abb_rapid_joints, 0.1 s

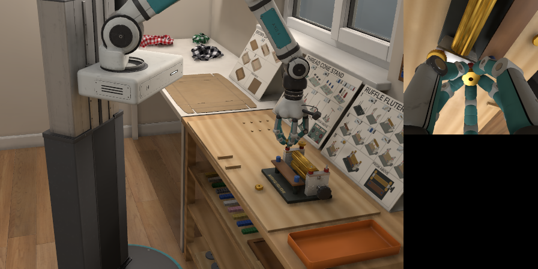R joints -25 46 101 0 33 -165, 545 228 133, 0 -1 -100, -98 -18 0, 20, tips 0 -18 146, 17 -6 147, 11 14 146, -10 14 147, -16 -5 147. Torso joints 767. Base. Camera 838 -1255 792, -35 85 -40, 92 39 3
MoveAbsJ [-25.2,45.7,101.0,-0.3,33.5,-164.9], vmax, fine, tool0;
g_MoveTo 20.0;
Set_thumb [0.0,-18.3,145.9];
Set_index [17.4,-5.6,146.8];
Set_middle [10.8,14.4,145.9];
Set_ring [-10.2,14.4,146.6];
Set_little [-16.5,-5.3,146.8];
Set_torso [766.5];
Set_base [0.0,0.0,0.0];

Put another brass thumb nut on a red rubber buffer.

MoveAbsJ [-25.1,46.5,100.7,-0.3,32.9,-165.0], vmax, fine, tool0;
g_MoveTo 5.1;
Set_thumb [0.0,-7.0,140.1];
Set_index [-2.4,-0.5,135.0];
Set_middle [-0.4,1.3,136.6];
Set_ring [1.0,-0.3,135.7];
Set_little [2.3,1.1,136.0];
Set_base [0.1,-0.1,0.0];
